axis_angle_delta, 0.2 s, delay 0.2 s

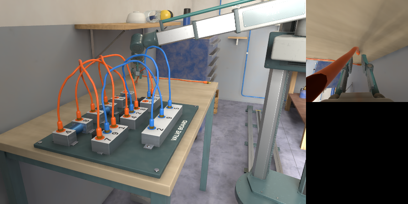R 237 -764 60, -43 -40 -81, 67 -74 0, 24. Base. Camera 1192 42 355, -76 -55 -34, -59 81 0

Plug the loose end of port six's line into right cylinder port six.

position: -2.4 -2.6 -2.5; rotation: 0.45 -0.39 0.80 3.8
base: 0.0 0.0 0.0
